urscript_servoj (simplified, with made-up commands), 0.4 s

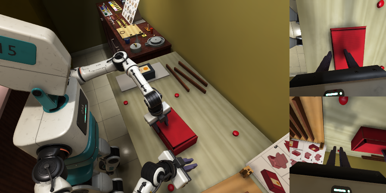R joints 74 71 -75 119 59 -55 39, 559 -267 148, 68 21 -70, -29 96 0, 14. L joints 99 4 -99 80 92 -84 7, 490 -30 104, 14 4 -99, 92 36 15, 51. Torso joints 368. Base. Camera 382 -484 874, 6 67 -74, 97 -21 -11
right: servoj([1.2960, 1.2385, -1.3017, 2.0829, 1.0340, -0.9572, 0.6766])
right: rq_move(226)
left: servoj([1.7361, 0.0678, -1.7292, 1.3964, 1.6135, -1.4615, 0.1170])
left: rq_move(152)
set_torso([0.368])
set_base([0.000, 0.000, 0.0000])

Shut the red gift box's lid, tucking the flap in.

left: servoj([1.6514, 0.0602, -1.6783, 1.2116, 1.7306, -1.5053, -0.0639])
set_base([0.000, 0.000, 0.0001])
